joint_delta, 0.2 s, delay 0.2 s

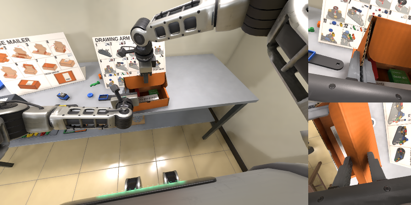R joints 108 10 -117 80 102 -66 -25, 525 -26 172, 21 0 -98, 98 1 21, 31. L joints 64 28 -104 111 -16 -88 105, 511 79 116, 96 4 -27, 4 -100 0, 2. Torso joints 426. Base. Head -8 52. Camera 114 -10 492, 61 -9 -78, -14 -99 0

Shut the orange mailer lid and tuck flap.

R497500497498497503503499 L500505500505497512506514 B500500500
